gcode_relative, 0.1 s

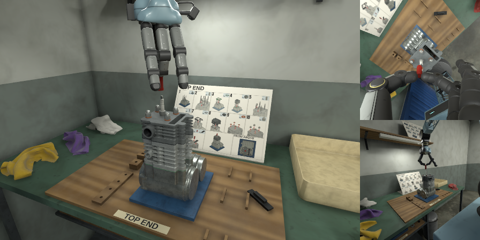R 627 -119 374, 2 0 -100, -70 -71 -1, 7, tips 0 -17 158, 30 96 176, 0 13 160, -30 102 174. Base. Camera 204 -407 442, 82 45 -35, 48 -88 -1

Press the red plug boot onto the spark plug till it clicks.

G91 G1 X-0.4 Y-0.7 Z-0.7 A0.0 B0.0 C0.0 S0.0
